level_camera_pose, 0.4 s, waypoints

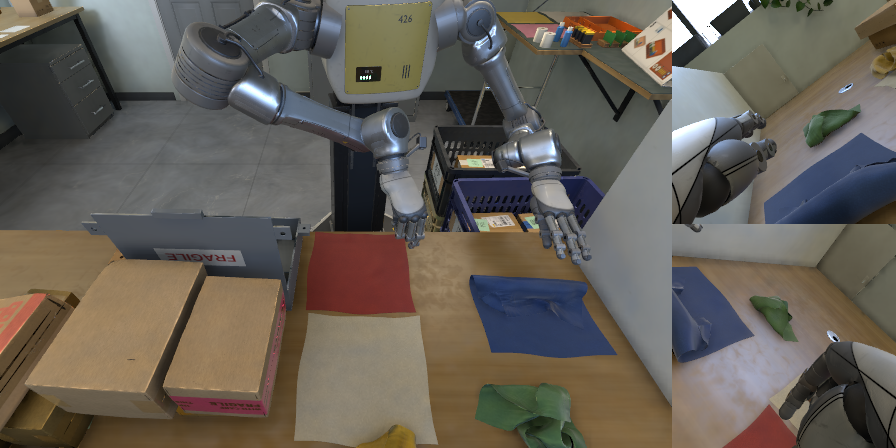R 150 548 538, 0 100 0, 33 0 -94, 23, tips 14 23 134, 16 78 135, 7 47 80, -11 43 71. L 457 583 534, -2 92 -39, 4 40 92, 39, tips 30 -104 101, 29 -155 104, 5 -165 110, -19 -156 105. Base. Camera 682, -1 69 72, 100 1 0
R538637384500600500533500406023t500500500i500500500m500500500r500500500 L614646383498592461504540592039t500500500i500500500m500500500r500500500 B500500500

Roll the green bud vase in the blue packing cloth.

Rt500499500 L615657378497582442504558582039
